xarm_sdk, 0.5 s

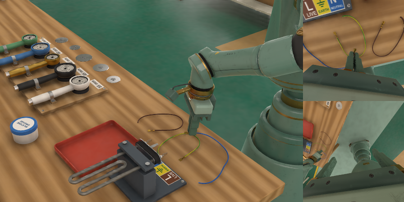R 407 66 392, 0 0 -100, 0 -100 0, 110. L 348 420 46, 10 0 -100, 36 -93 3, 4. Camera 281 1353 753, 16 -82 -55, -98 -20 1
right.set_servo_cartesian([406.7, 66.0, 392.4, 180.0, 0.1, 0.0])
right.set_gripper_position(850)
left.set_servo_cartesian([348.0, 419.6, 46.0, 178.1, -5.2, 21.2])
left.set_gripper_position(30)

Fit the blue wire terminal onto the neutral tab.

right.set_servo_cartesian([406.1, 66.1, 392.6, 180.0, 0.0, 0.0])
left.set_servo_cartesian([355.0, 443.1, 83.8, 156.2, -34.9, 28.1])
left.set_gripper_position(0)
